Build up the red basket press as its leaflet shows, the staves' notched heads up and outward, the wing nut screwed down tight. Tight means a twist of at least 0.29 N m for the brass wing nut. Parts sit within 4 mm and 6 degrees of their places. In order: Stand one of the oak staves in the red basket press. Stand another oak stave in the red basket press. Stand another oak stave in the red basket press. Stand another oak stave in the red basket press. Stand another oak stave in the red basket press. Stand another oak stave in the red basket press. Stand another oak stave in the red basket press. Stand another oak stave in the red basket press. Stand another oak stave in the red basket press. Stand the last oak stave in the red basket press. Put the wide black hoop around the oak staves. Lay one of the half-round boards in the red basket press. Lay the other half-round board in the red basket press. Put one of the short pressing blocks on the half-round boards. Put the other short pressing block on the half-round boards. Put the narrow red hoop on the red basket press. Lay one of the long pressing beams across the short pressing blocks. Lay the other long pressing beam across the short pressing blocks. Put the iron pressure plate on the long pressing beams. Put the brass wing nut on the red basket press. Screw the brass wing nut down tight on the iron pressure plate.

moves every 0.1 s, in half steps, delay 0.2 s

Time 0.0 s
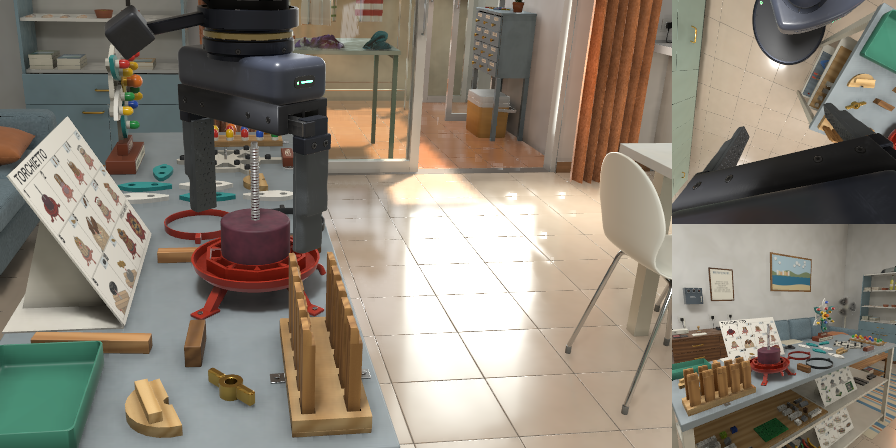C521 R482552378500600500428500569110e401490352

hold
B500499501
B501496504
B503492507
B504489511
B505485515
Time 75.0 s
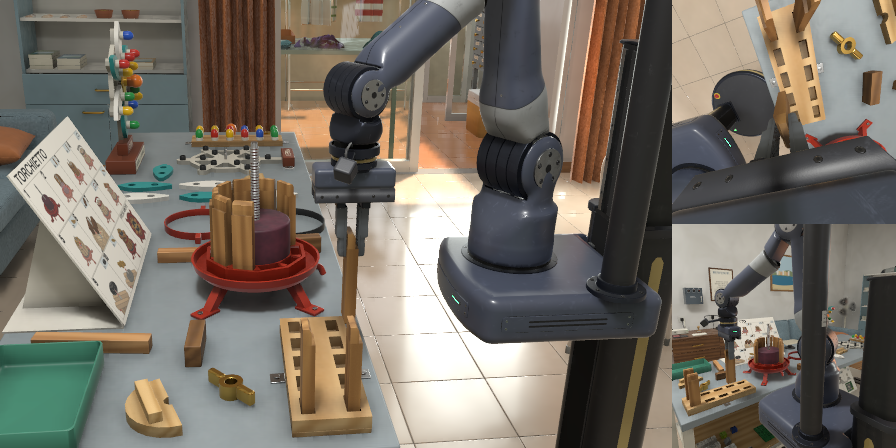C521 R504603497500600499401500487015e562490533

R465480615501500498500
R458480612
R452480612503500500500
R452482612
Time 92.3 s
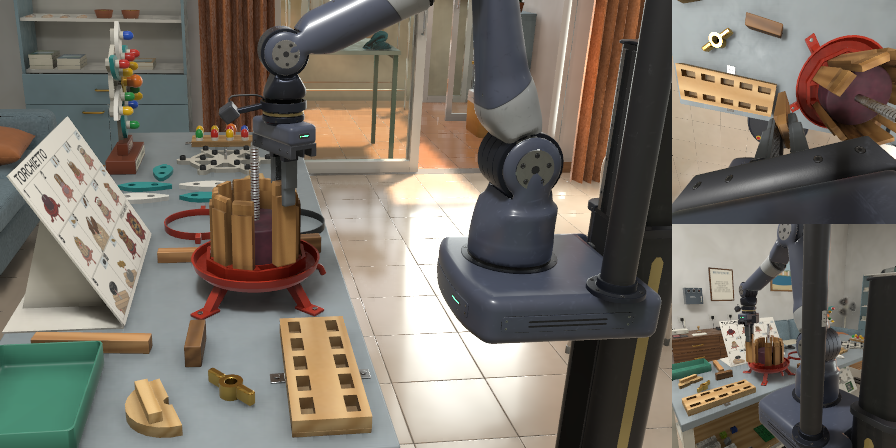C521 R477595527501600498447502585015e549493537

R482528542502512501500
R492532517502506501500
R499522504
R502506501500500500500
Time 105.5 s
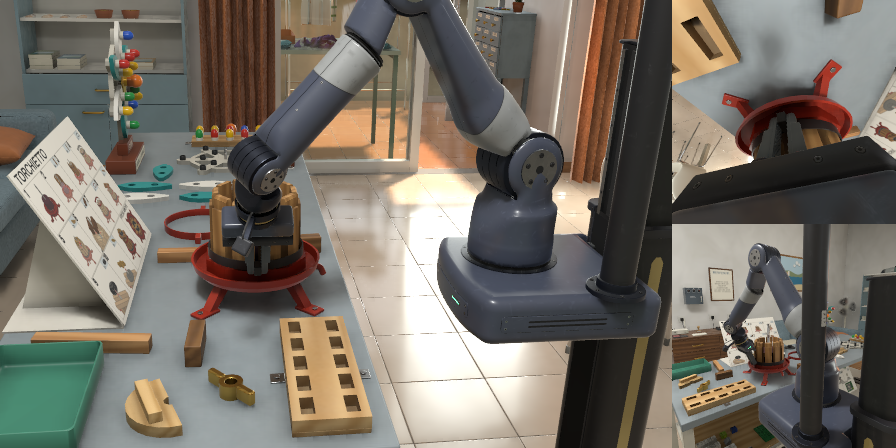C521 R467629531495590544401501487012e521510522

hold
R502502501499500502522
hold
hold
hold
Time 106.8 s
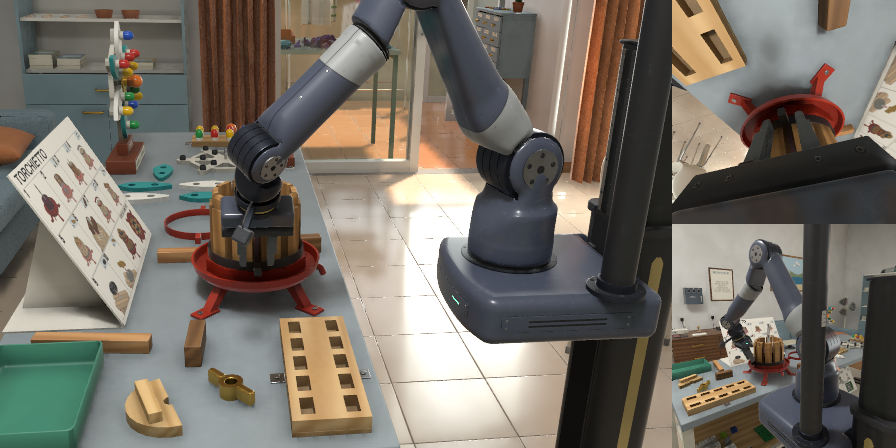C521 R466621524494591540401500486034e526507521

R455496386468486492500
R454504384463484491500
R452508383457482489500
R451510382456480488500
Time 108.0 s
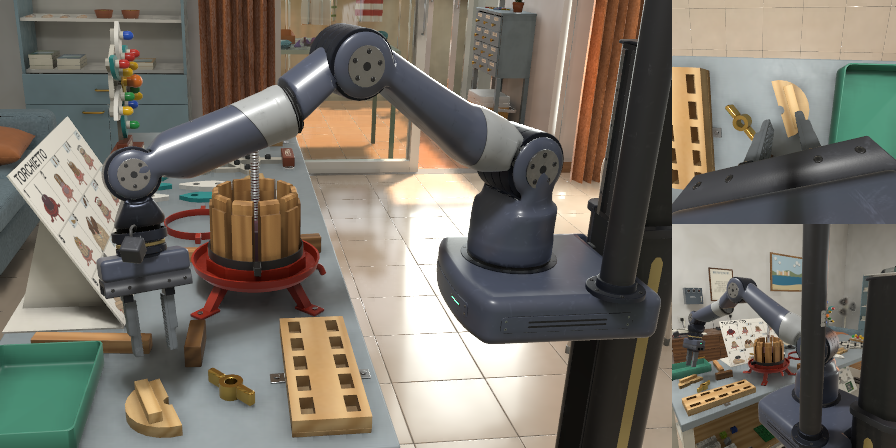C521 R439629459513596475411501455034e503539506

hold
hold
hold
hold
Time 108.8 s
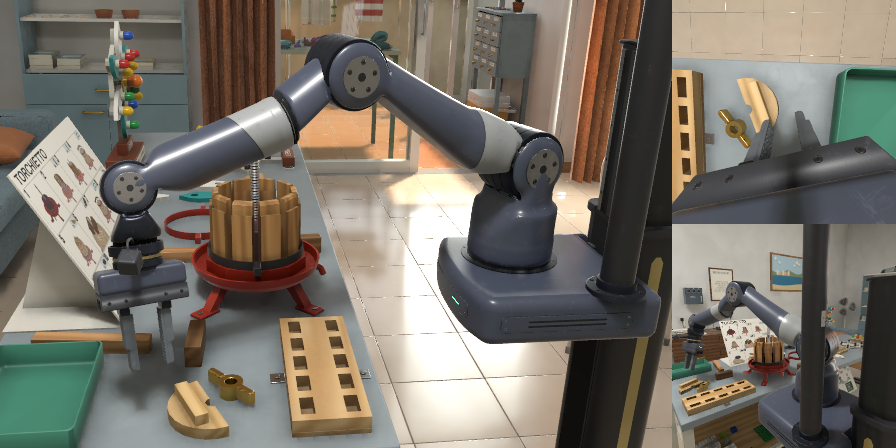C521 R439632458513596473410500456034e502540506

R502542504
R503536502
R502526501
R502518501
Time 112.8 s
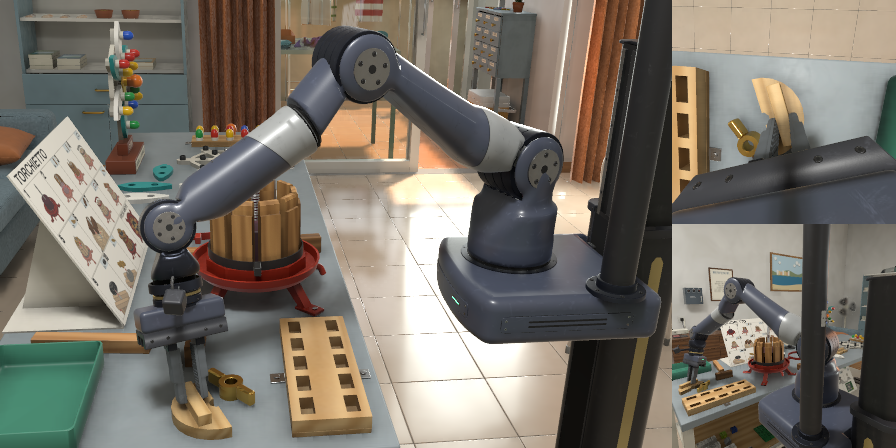C521 R452643457514596474412501453017e505537503

R502436504
R503412505500502500500
R502396514500506500500
R498392529500508500500
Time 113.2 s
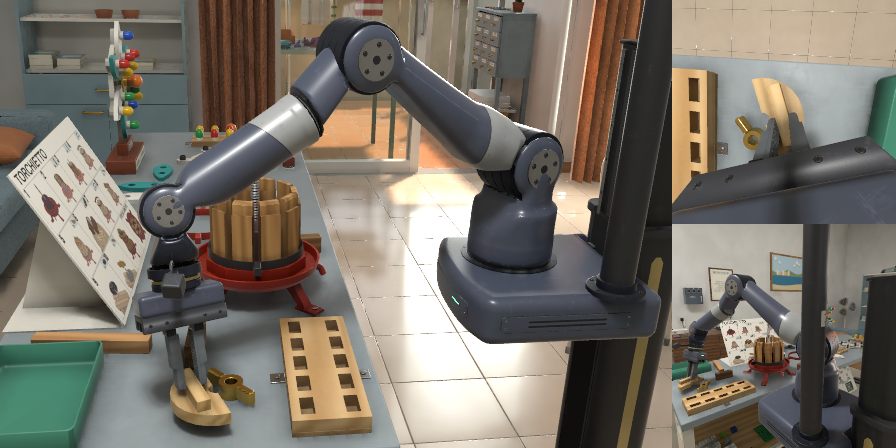C521 R452634457514596474412500453017e508530506

R496394548498508499500
R492402568500510497500
R490422587501510498500
R489440601500510500500
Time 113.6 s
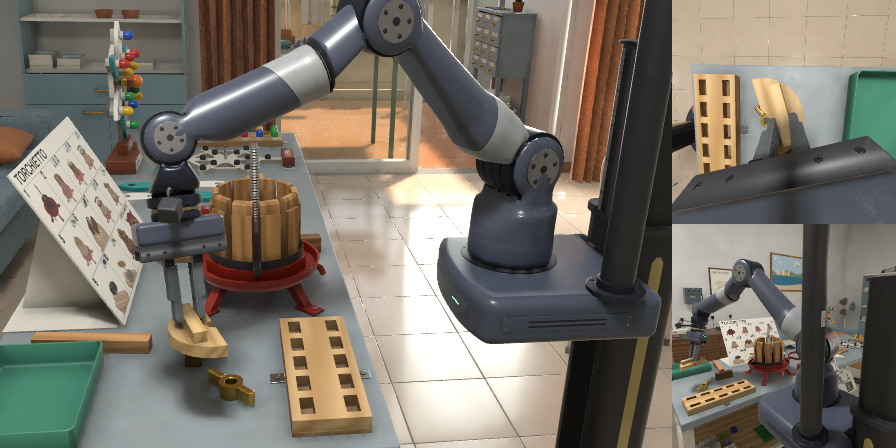C521 R451610465513595473409500459017e515518514

R487454610500512500500
R488466615500512500500
R488472618500512500500
R491474615501512498500
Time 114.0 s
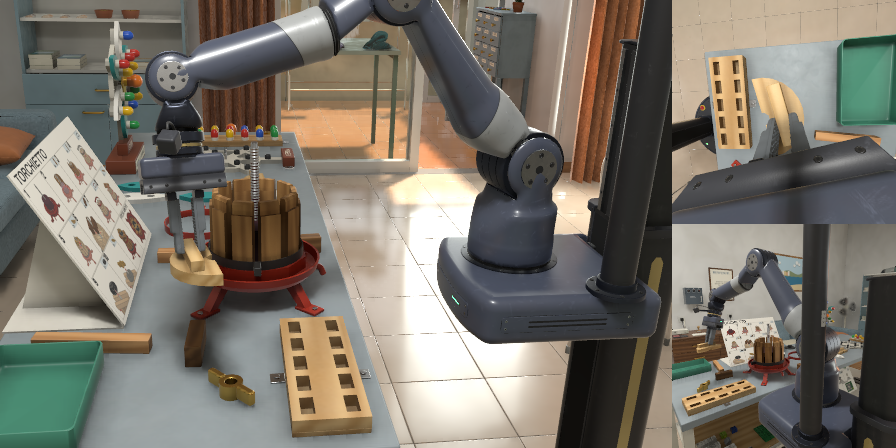C521 R448598487510595472406501467017e519511526

R495474616501512498500
R499476617502510501500
R505474616502510501500
R512474617500510500500
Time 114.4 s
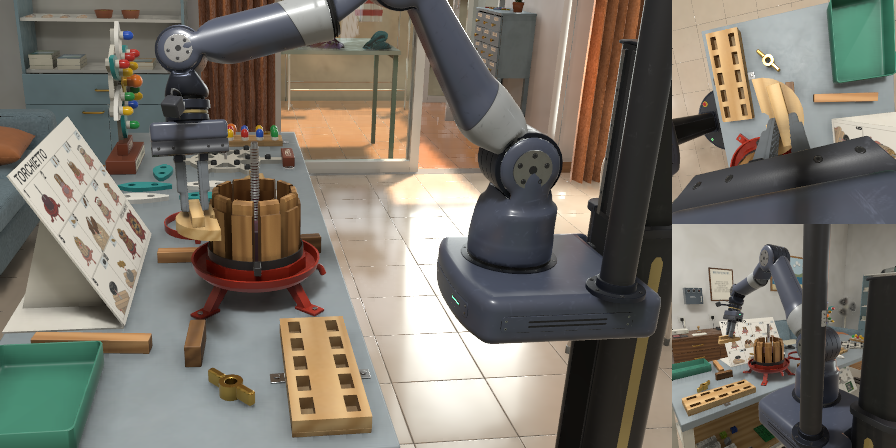C521 R446593513508595471403501476017e522507537

R522476617500510500500
R530478613500510500500
R532486602501508498500
R529502586501504498500
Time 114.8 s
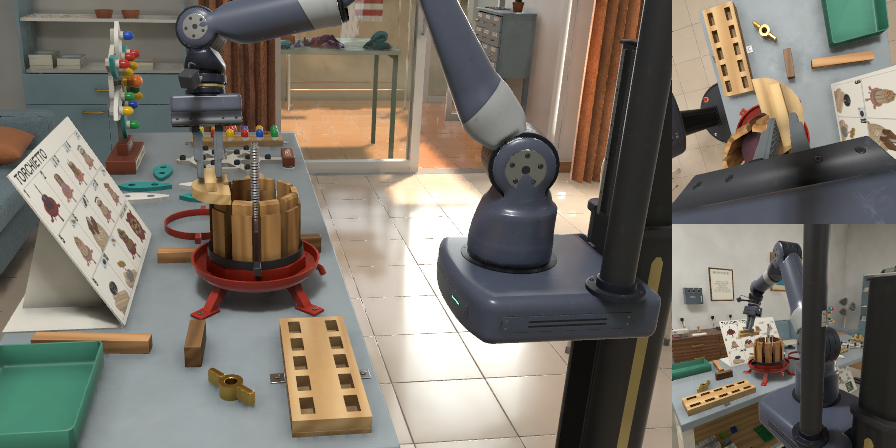C521 R450588539505595470401500483017e527503548

R522518563501502498500
R512528533502502501500
R506526512
R502514504
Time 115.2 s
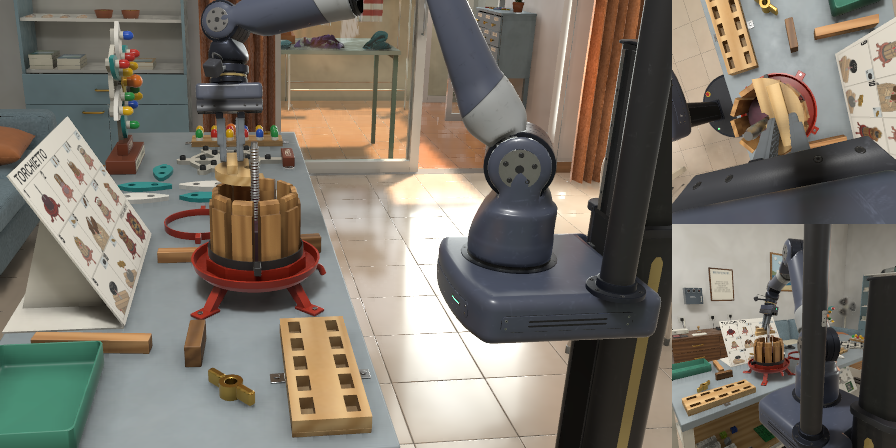C521 R455589555505595470401501487017e529503553

hold
hold
hold
hold
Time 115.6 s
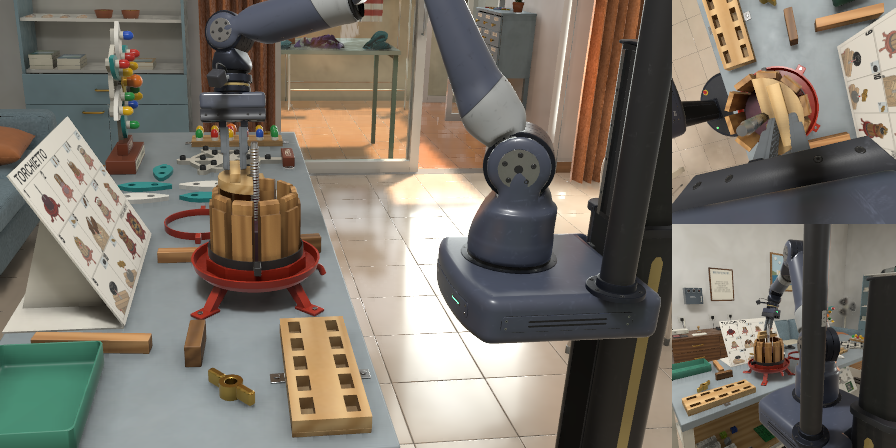C521 R455592556504596471401501487017e529503553

R501498498
hold
R501498498
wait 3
R504504501
R509510502499502502500
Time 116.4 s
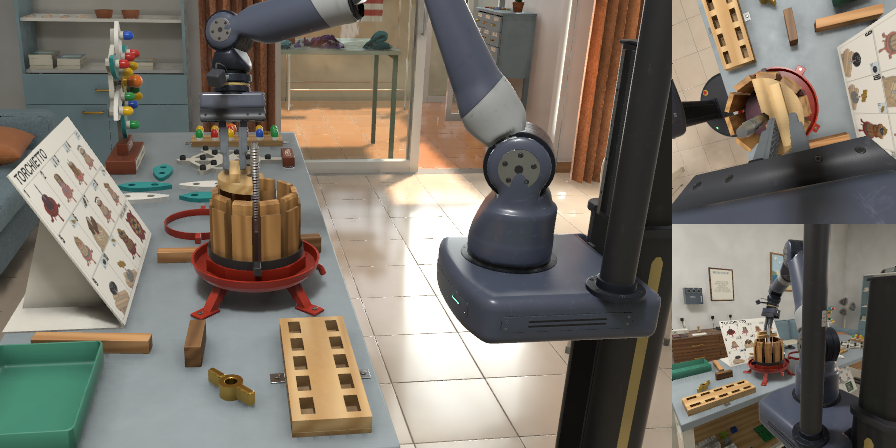C521 R455592556504596471401501487017e529503553

R507520501
R503530500
R500542500
R502546501
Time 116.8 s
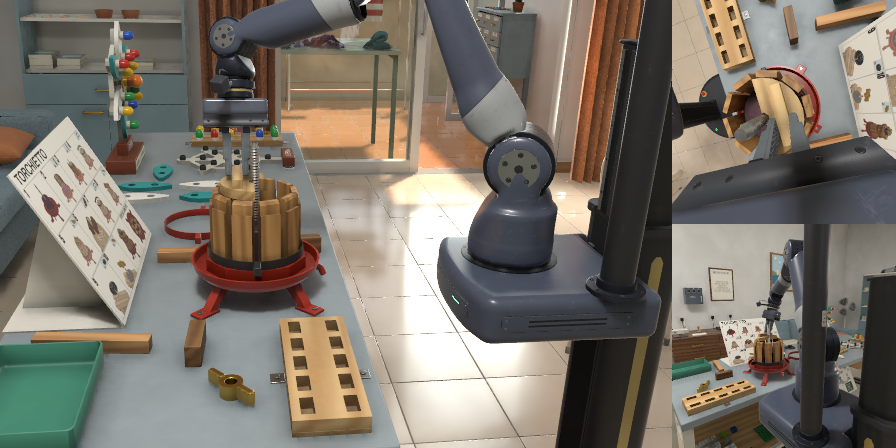C521 R456597556504595470401500488017e528504553

R502542501
R502532501
R502524501
R503518500
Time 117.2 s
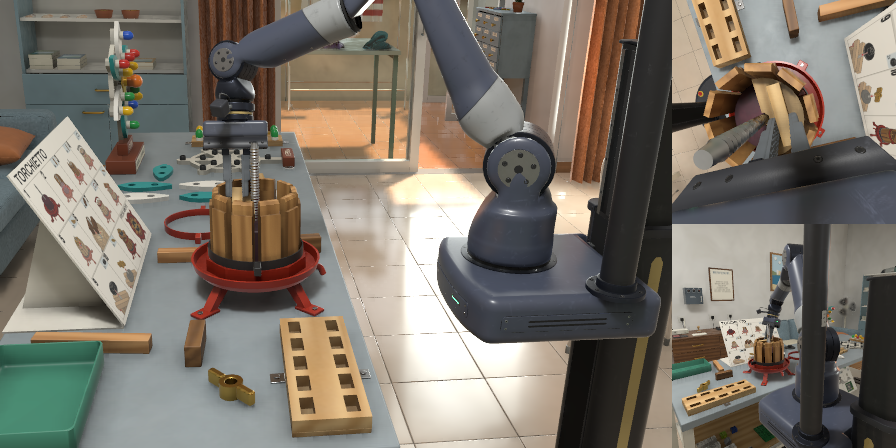C521 R456606556504595470401500488017e524506554

hold
hold
R500502500500500500510
R500502500500500500504
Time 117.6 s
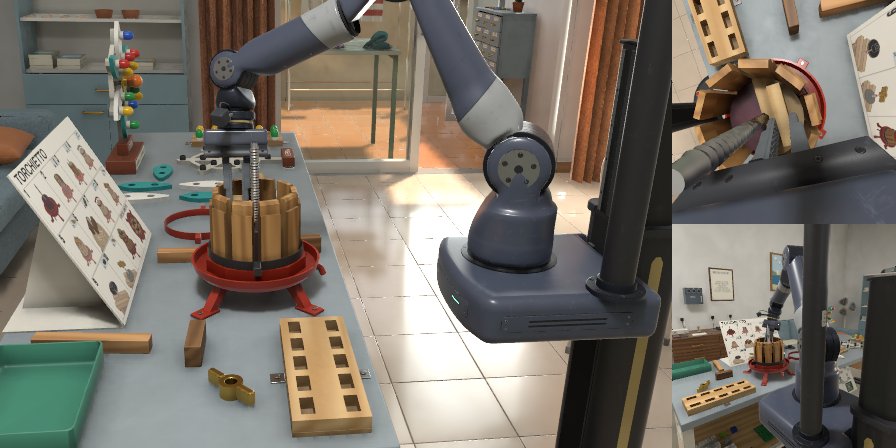C521 R456608556504595470401500488017e524507555

hold
R503498500
R503494500
R502474501
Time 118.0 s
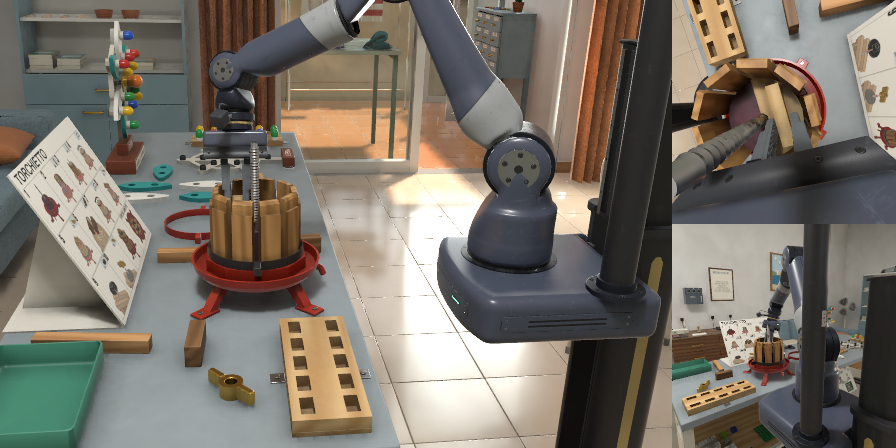C521 R456609556504595470401500488021e523507555

R502452504502498501500
R504442511500490500500
R505446522500478500500
R508464547500458500500
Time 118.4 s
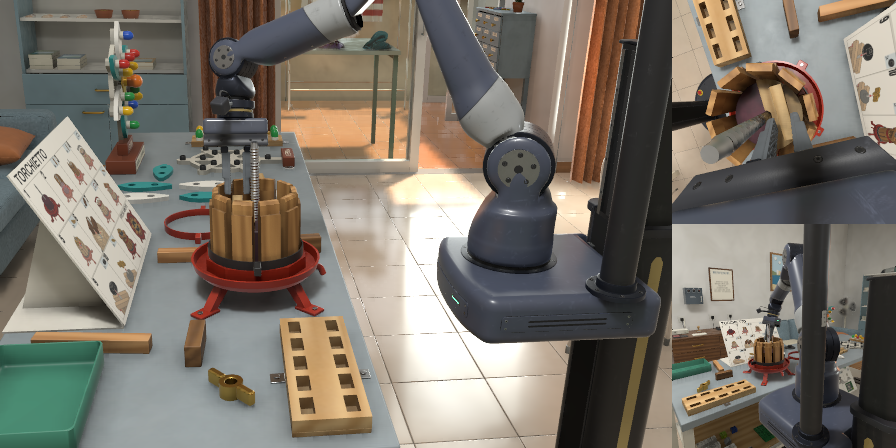C521 R456600557504595471401500485021e527505554

R512480568500438500500
R513496574498428499500
R511502573500422500500
R511506573500418500500
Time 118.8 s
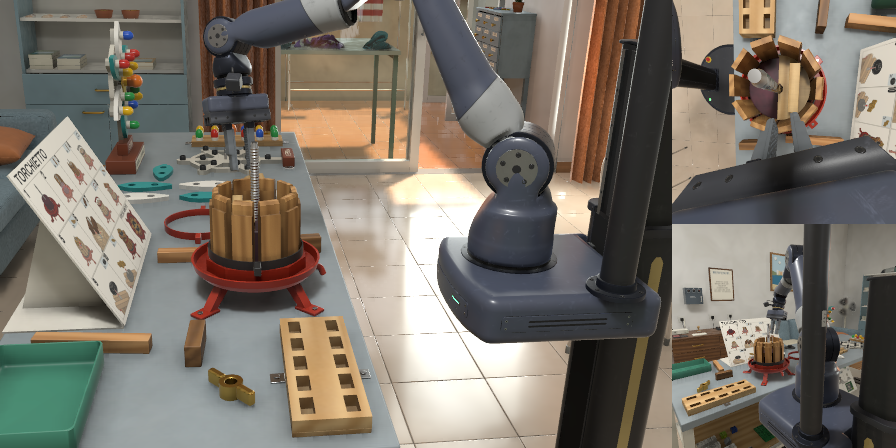C521 R459595570516595475417499445021e524507559

R513506571501418498500
R511510573503420500500
R510510574502418501500
R509510576500426500500
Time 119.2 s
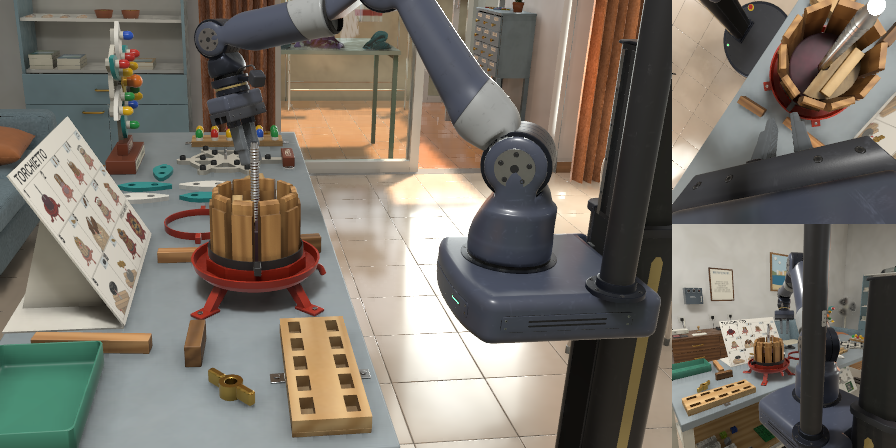C521 R461597586528596489464500407021e519512563

R507510572500438500500
R506510561500454500500
R505506542500474500500
R503500522503488500500
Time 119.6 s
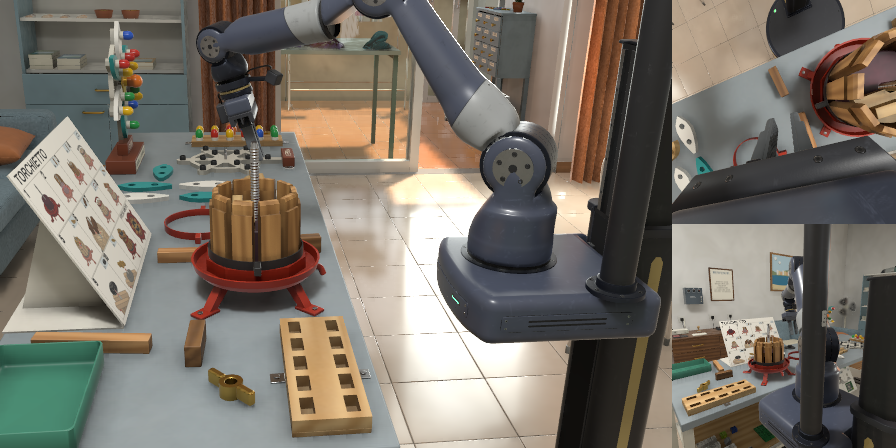C521 R463600602530595502511499401021e518515567

hold
hold
R503500500
hold
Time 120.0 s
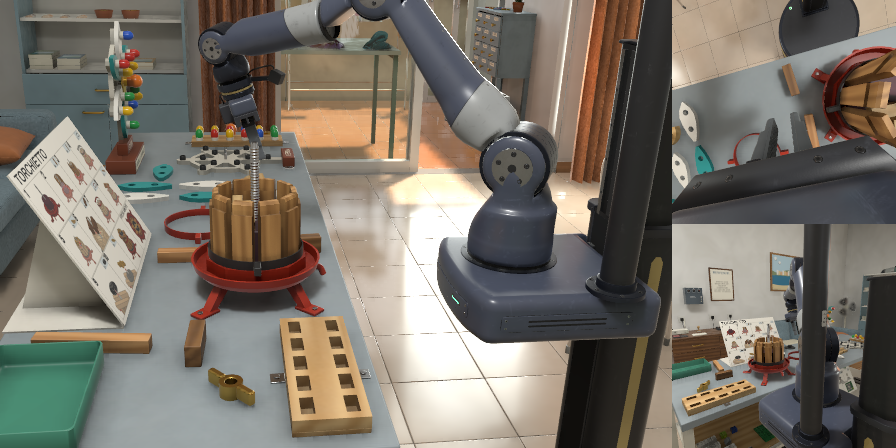C521 R463600604530595505517500401021e518515567

B501493500
B502482500
B503469500
B505458501
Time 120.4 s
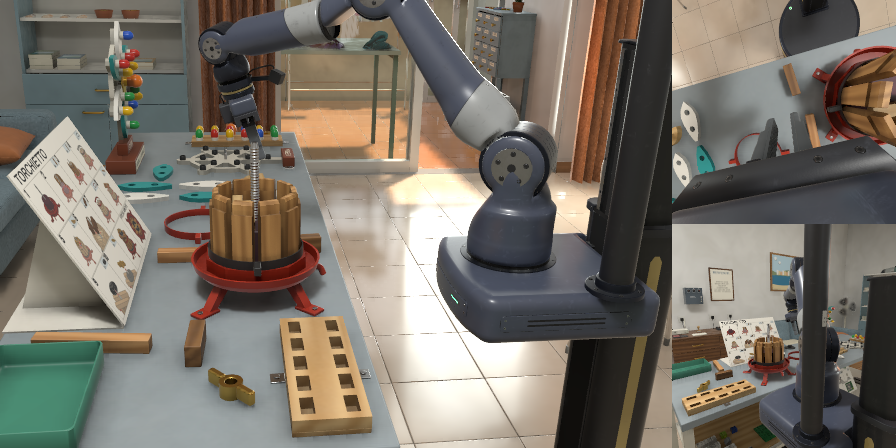C521 R462600607530595505517500401021e517515571

B506449501
R500500503 B507443501
B507440501
B507439500
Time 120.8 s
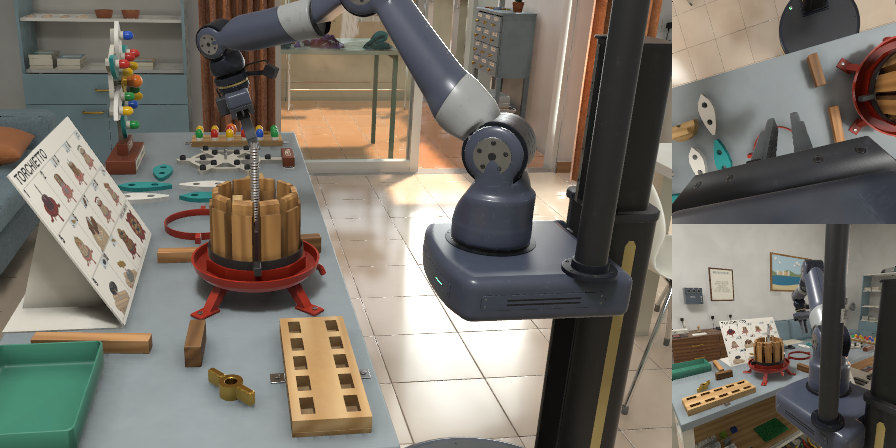C521 R457600629530595505517500401021e512515592

B507440500
B506446501
B505453501
B504462500
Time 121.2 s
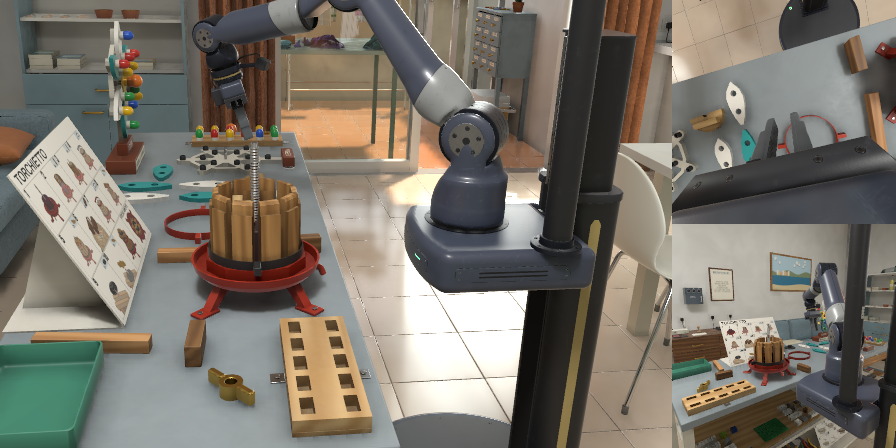C521 R451600654530595505517500401021e506515617

B503473500
B502486500
hold
hold
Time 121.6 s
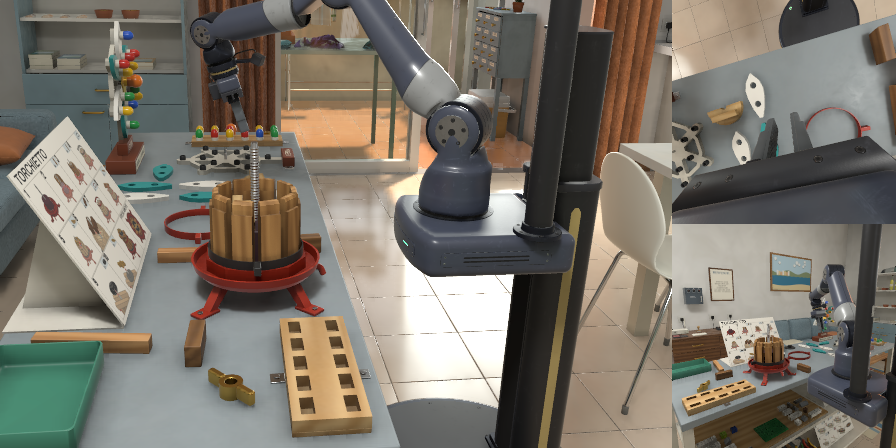C521 R448600666530595505517500401021e503515629

hold
hold
hold
hold
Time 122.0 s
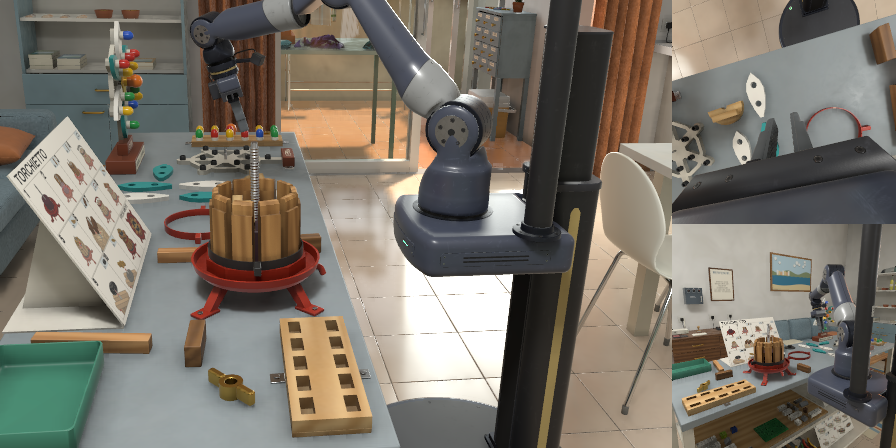C521 R448600666530595505517500401021e503515629

R504508521500490500520
R505520545500476500500
R506530566500456500500
R506536576500438500500
R505536581500424500500
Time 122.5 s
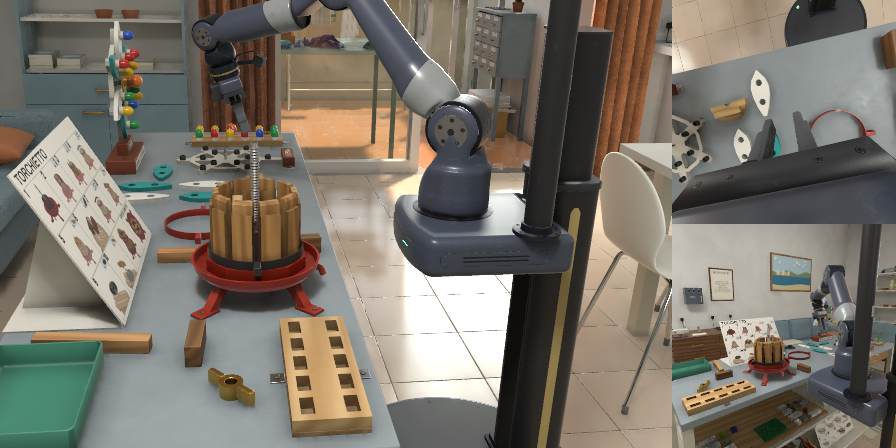C521 R448603672529595509529500404037e502517632

R504536579502418501500
R503536577502414501500
R501536572500416500500
R501538572500416500500
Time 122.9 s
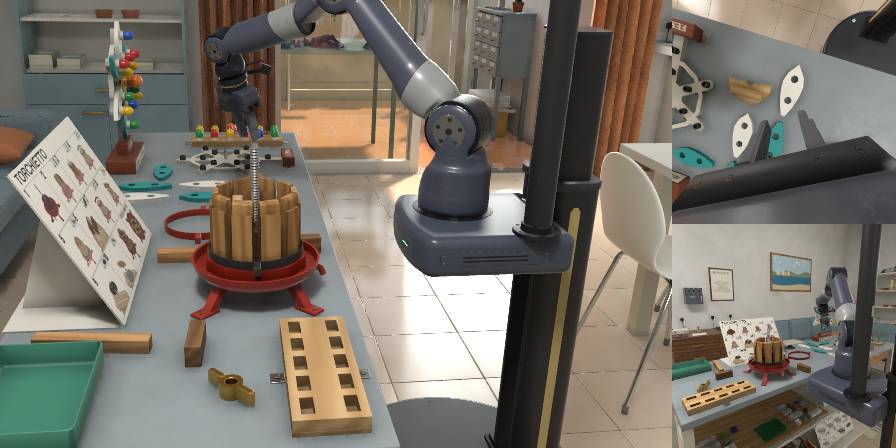C521 R449611690519595523577500437041e504518637

R501544572502418501500
R500548564500428503500
R501554557500438500500
R500546538502458501500
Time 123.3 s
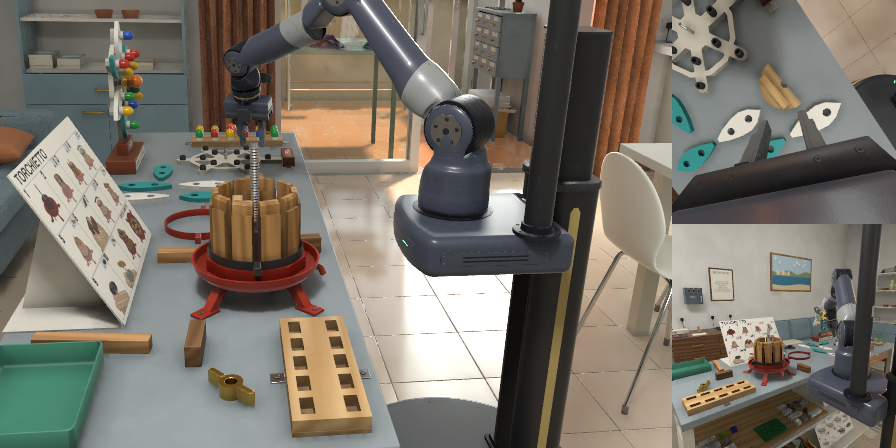C521 R449621706502596529600500494041e506521645

R501538518502476501500
R503520505500490500500
R503506500
hold
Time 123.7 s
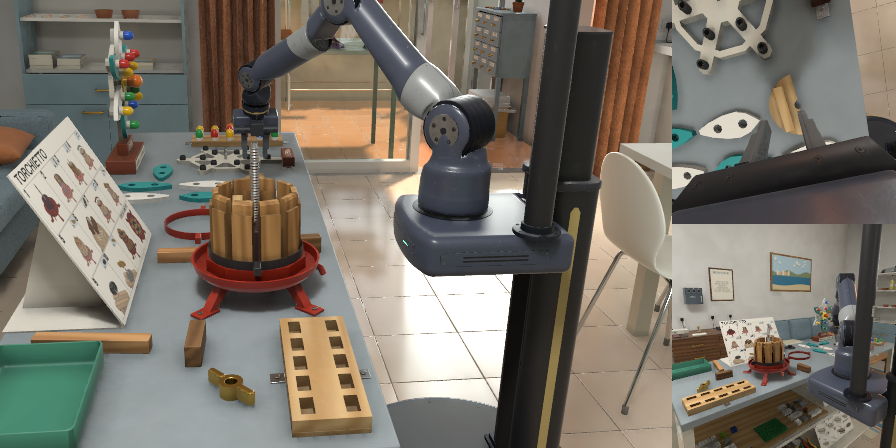C521 R450631713494596529598499522041e505526650

hold
hold
R498516499
R498534499
R498544499
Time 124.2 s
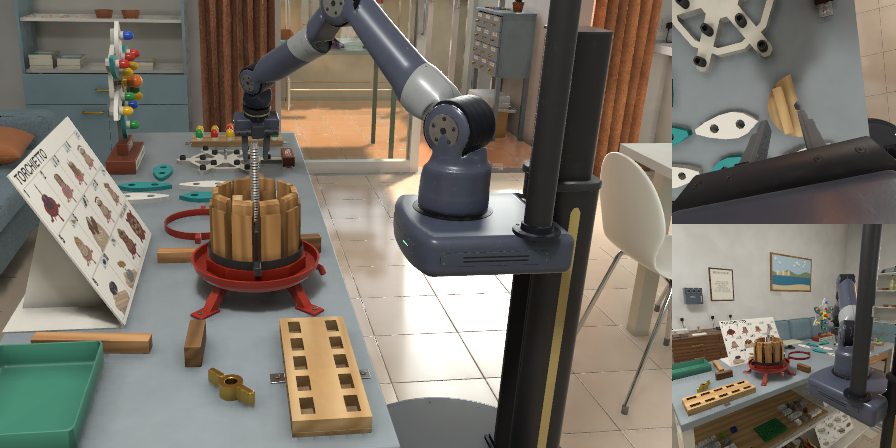C521 R449632713494596529598500522041e505526650

R500542500500502503500
R501536498
R501526498500500500500
R501512498
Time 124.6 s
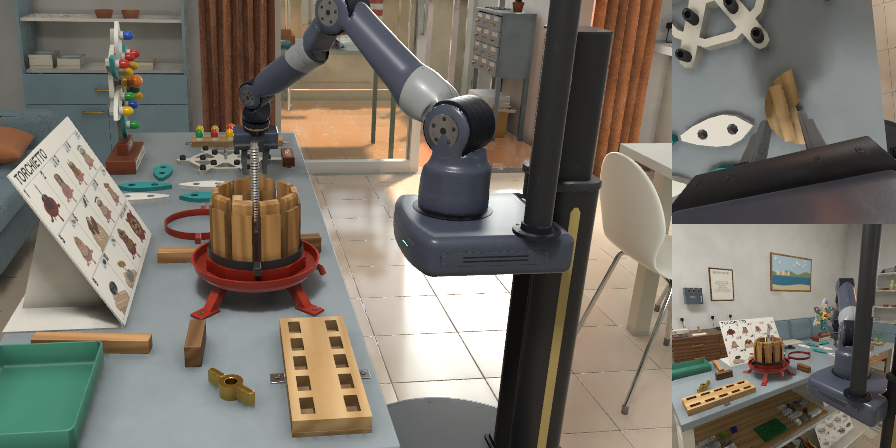C521 R449642713493596529598501521041e502531653

hold
R503498500
hold
R501498498500500500460
hold
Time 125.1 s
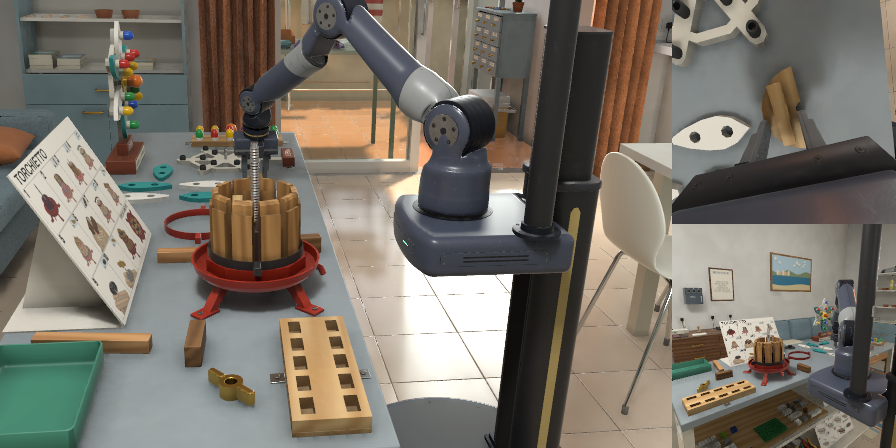C521 R449643713494596529598500521041e502532653

hold
hold
hold
hold
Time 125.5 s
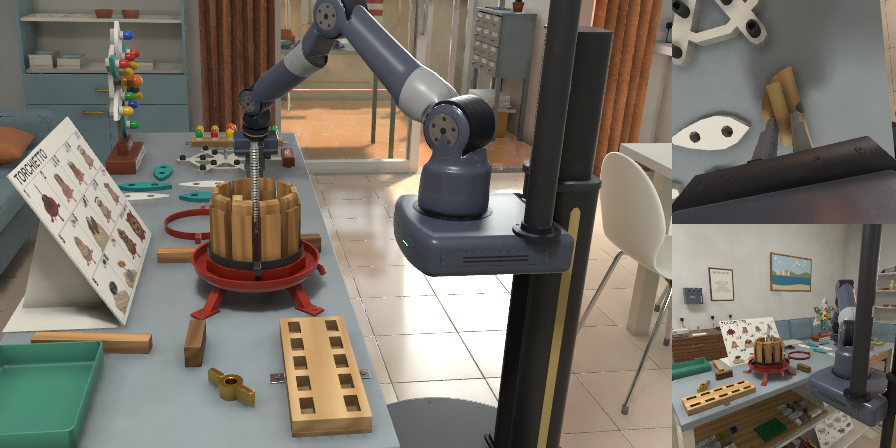C521 R449643713494596529598500521018e502532653

R502494501
R500474500
R502450497502504501500
R505426481502514501500
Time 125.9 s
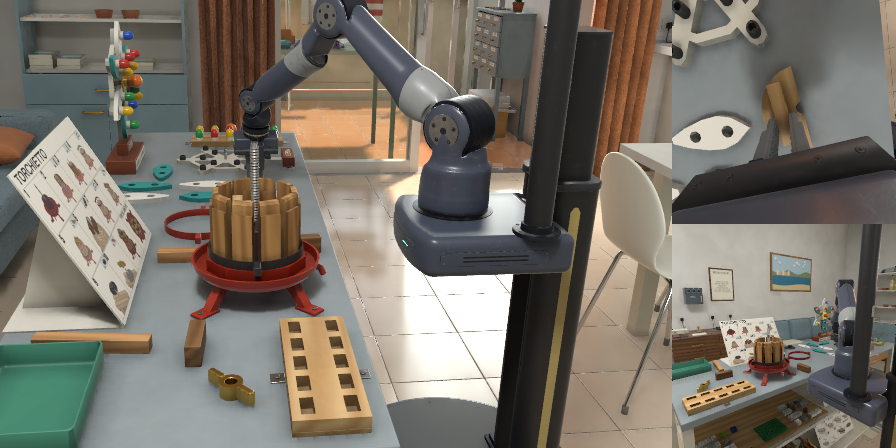C521 R449641713494596529598500521017e502531653

R510412462500526500500
R516418434498540499500
R524430409498552499500
R529444393500562500500
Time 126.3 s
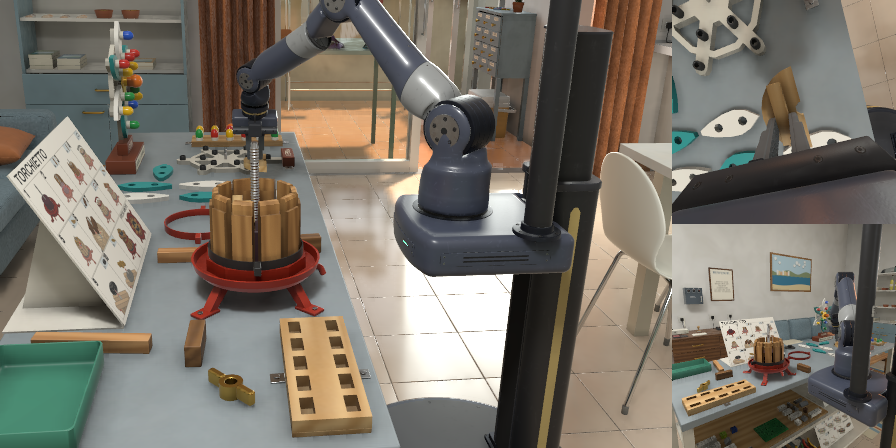C521 R451624705499596529600501502017e507520644

R532456385500572500500
R534464386498576499500
R531468390498580499500
R529470393498582499500
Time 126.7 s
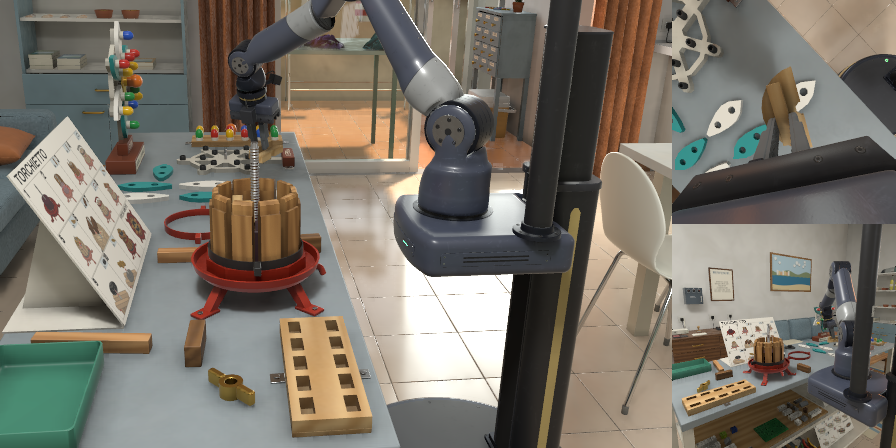C521 R457614681514596526588501452017e510510630

R527470394498582499500
R529472393497584500500
R526472393499584502500
R523470391498584499500
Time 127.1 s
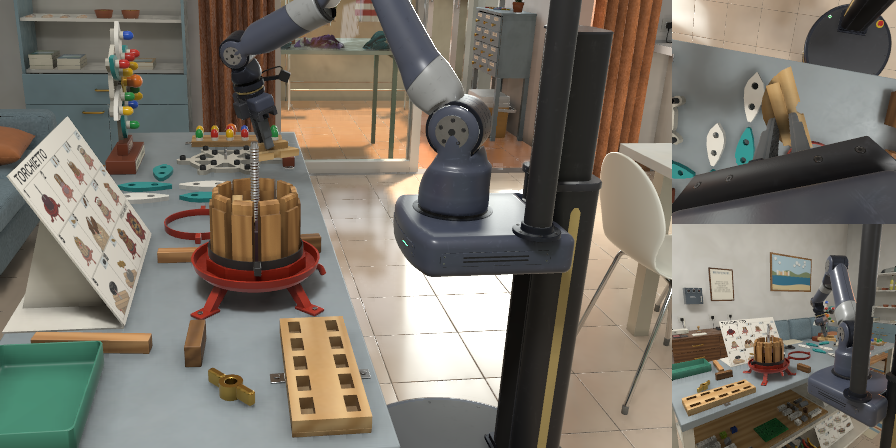C521 R462607657526596513543501410017e513505622

R522470388498584499500
R521472384497584500500
R520472381497582500500
R520470378497580500500
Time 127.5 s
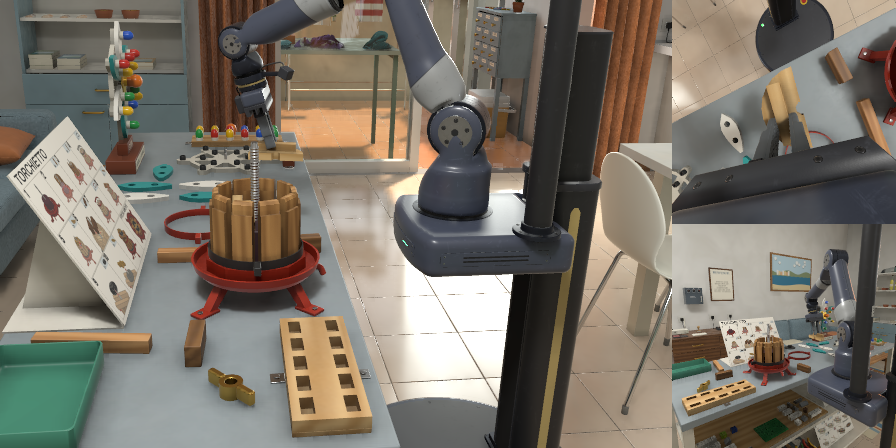C521 R467601633529596496482501402017e519500615

R520470375497578500500
R517472376497572500500
R514472376497568500500
R512472372497564500500
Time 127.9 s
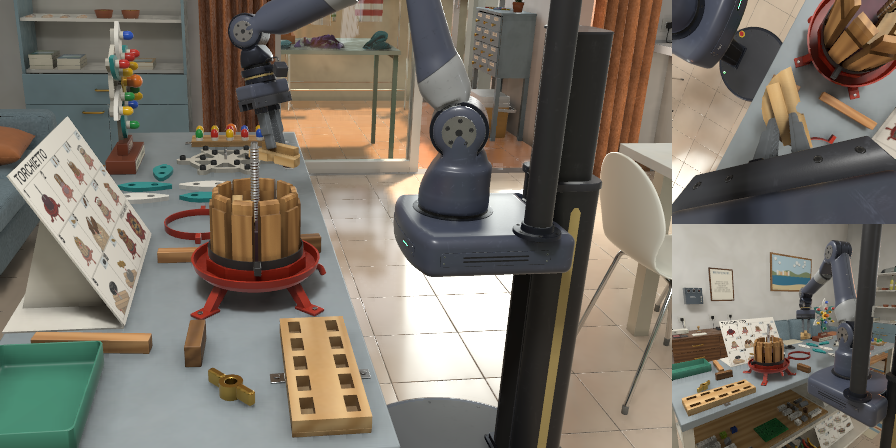C521 R470595606521596480431500427017e530495607

R510472378497558500500
R507476378497552500500
R505482381499544502500
R504492391499536502500
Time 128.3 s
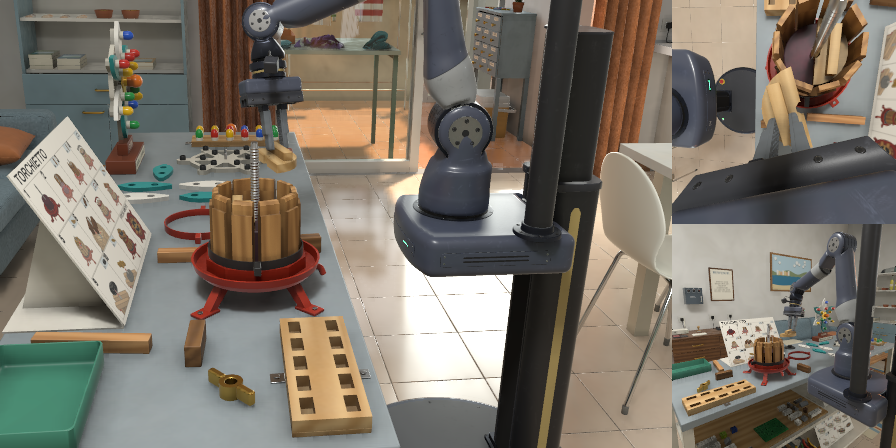C521 R472589579510596473406500465017e540491601

R502504407497528500500
R500518439497518500500
R499526469497512500500
R500520490
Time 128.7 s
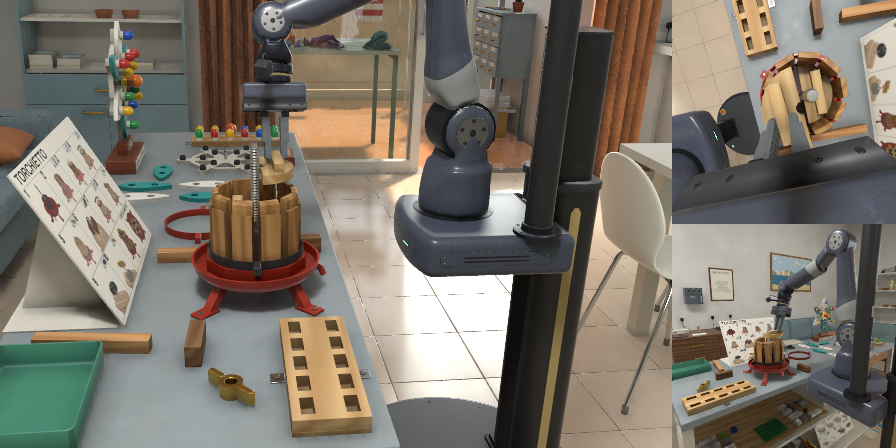C521 R472590559504596472401500485017e541491597

hold
R500500500500500500500
hold
hold
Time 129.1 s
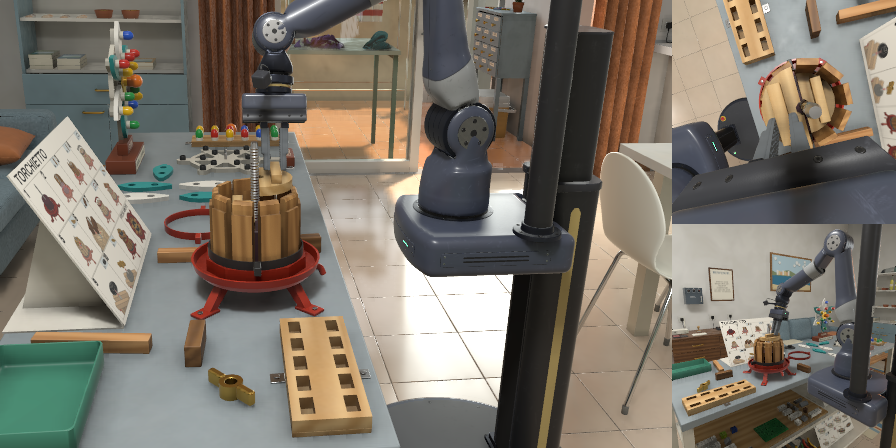C521 R472592558503596471401499488017e540492596

R497502500
R493506499
R493518499
R497530500
